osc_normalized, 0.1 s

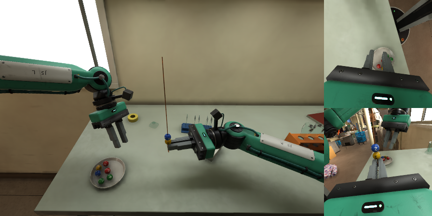R 472 -25 129, -18 98 -4, 98 18 4, 4. L 492 140 122, -36 -29 -89, -85 50 18, 23. Base. Head 1 35. Camera 143 1 501, 82 1 -57, 1 -100 0

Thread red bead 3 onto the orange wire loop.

[0.000, 0.000, 0.000, 0.000, 0.000, 0.000, 1.00, -0.003, 0.070, -0.043, 0.103, -0.058, 0.031, 0.58, 0.000, 0.000, 0.000, 0.000, 0.000]
